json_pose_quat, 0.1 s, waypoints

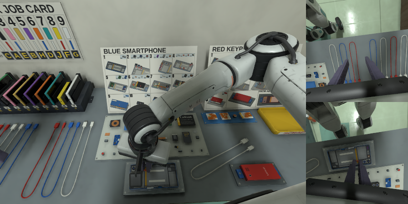R 306 -38 42, 1 0 -100, 50 87 1, 10. L 397 365 165, 0 0 -100, 20 98 0, 60. Base. Camera 147 -21 526, 66 -18 -73, -26 -97 0
{"right": {"position": [0.306, -0.038, 0.042], "rotation": [0.005, 0.257, 0.966, 0.003], "gripper": 0.010}, "left": {"position": [0.397, 0.365, 0.165], "rotation": [0.001, -0.099, -0.995, 0.001], "gripper": 0.060}, "base": [0.000, 0.000, 0.000]}

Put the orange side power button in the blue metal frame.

{"right": {"position": [0.273, -0.058, 0.041], "rotation": [0.002, 0.189, 0.982, 0.002], "gripper": 0.008}, "left": {"position": [0.397, 0.364, 0.165], "rotation": [0.000, -0.099, -0.995, 0.002]}, "base": [-0.001, 0.000, 0.000]}
